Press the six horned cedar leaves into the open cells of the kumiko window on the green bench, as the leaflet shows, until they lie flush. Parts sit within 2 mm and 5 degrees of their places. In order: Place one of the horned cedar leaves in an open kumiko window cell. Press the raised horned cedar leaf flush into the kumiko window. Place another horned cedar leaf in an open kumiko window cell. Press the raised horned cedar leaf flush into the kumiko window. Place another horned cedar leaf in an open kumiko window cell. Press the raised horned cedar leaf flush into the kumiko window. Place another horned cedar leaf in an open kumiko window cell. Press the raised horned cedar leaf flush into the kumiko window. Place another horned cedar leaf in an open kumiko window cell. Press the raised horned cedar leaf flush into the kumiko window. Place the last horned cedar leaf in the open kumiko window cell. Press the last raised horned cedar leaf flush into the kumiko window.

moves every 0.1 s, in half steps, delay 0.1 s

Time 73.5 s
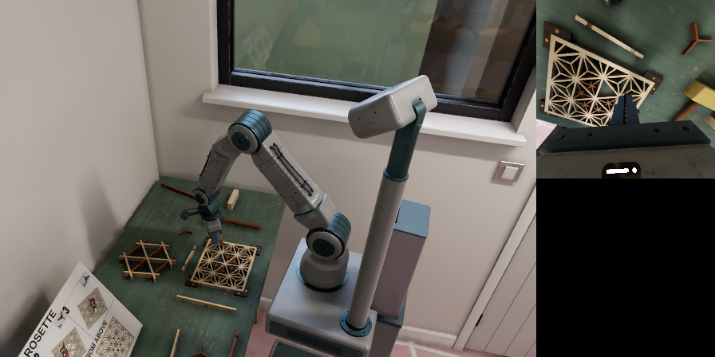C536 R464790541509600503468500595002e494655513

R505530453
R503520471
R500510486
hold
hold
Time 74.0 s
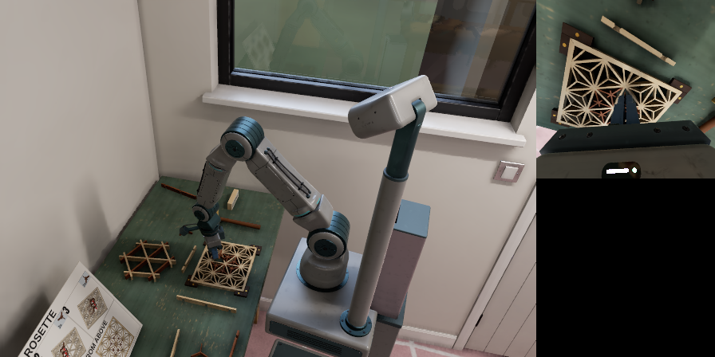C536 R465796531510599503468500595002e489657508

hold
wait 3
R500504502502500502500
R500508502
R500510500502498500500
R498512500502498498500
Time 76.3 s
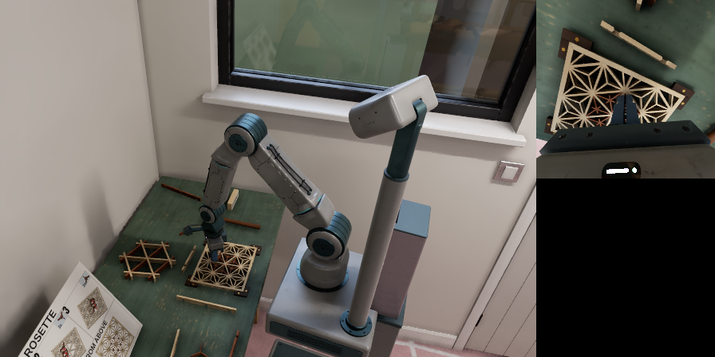C536 R464799531499600501469499595002e491658515

R502514502
hold
hold
R502506500500500500500
R502502500500500500514
R502500502500500500507
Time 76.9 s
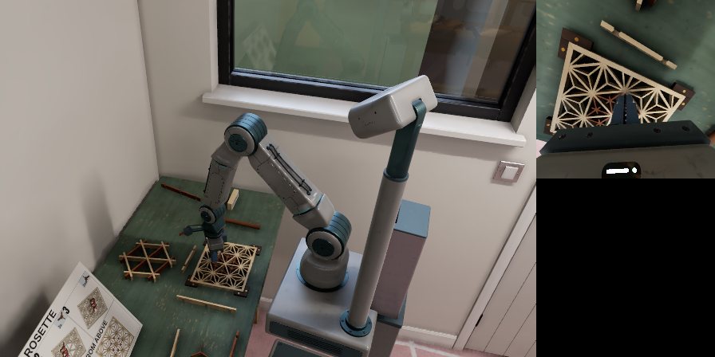C536 R464799531499600501469499595002e491658515

hold
R500500500
R500498500
R500488500
R500480500
R508484501
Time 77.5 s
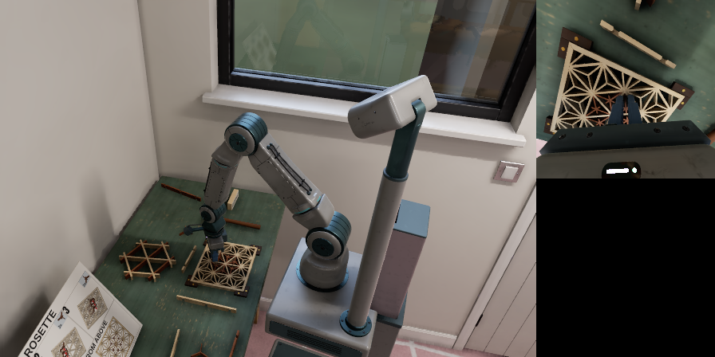C536 R464798531499600501469499595008e492657515

R517492504500500498503
R521500508500500498503
R519504508502500500497
R513514505
R504520502
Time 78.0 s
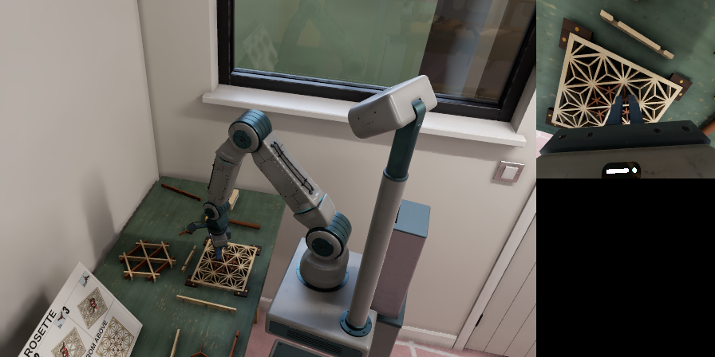C536 R468797533500600502469498595011e494655515

R500524500
R498528500
R498534500498500498500
R498534500
R498530500
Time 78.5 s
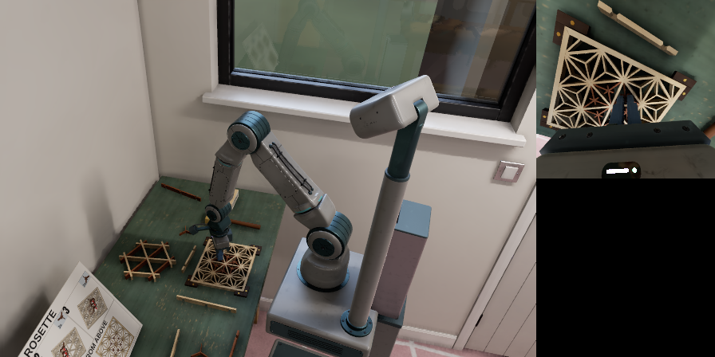C536 R469799533500600502469498595005e492657517

hold
hold
R498510500
R498490500500500500510
R502458498
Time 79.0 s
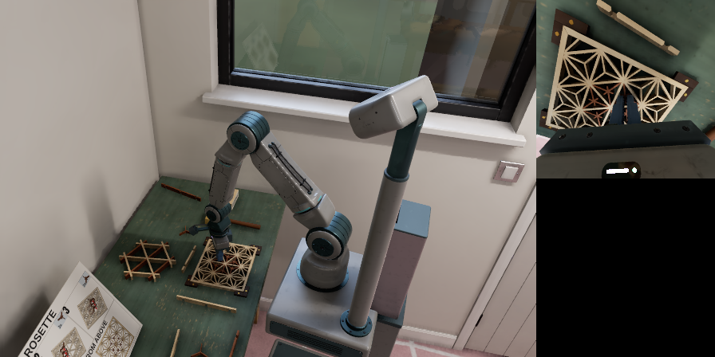C536 R469800533500600501469499595006e492658517

R509426495502500500540e546446460
R521412491502500500540e561436452
R528414485500500500540e571438455
R532426484500500500540
R531442486500500498540
